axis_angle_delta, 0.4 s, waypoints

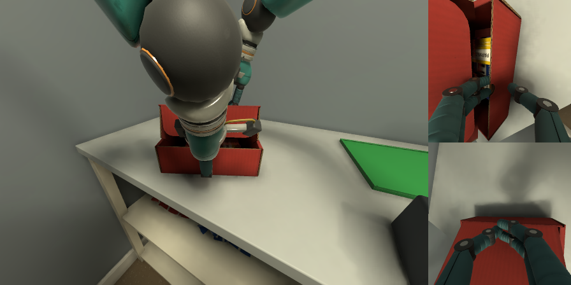R 631 -15 950, 20 33 -92, -4 -94 -35, 0, tips 0 -4 144, 12 4 146, -12 5 146. L 471 12 890, 62 -1 -79, -79 2 -62, 27, tips 0 22 146, 12 -22 147, -12 -22 147. Base. Head 0 28. Camera 199 0 1065, 88 0 -47, 0 -100 0

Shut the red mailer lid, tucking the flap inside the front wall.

right position: -5.2 -0.4 2.3; rotation: 0.02 0.95 0.33 2.4; thumb: 0.0 0.0 0.0; index: 0.0 -0.1 0.0; middle: 0.0 0.0 0.0
left position: 0.0 0.0 -0.1; rotation: 0.36 0.58 0.73 0.1; gripper: 2.7; thumb: 0.0 0.1 0.0; index: 0.0 -0.2 0.1; middle: 0.0 0.0 0.0
head: -0.1 0.0
